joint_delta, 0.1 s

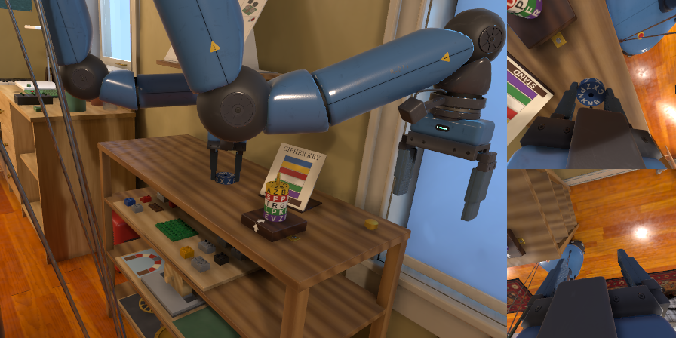R joints 32 16 99 0 -115 -32, 451 -451 207, 0 0 -100, 0 -100 0, 94. L joints -22 6 89 0 -95 -107, 449 69 78, 0 0 -100, -78 62 0, 50. Torso joints 802. Base. Camera -98 -678 399, 62 72 -31, 77 -63 8

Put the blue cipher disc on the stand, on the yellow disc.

R500500501500500500500 L449538503499459559490 B500500500
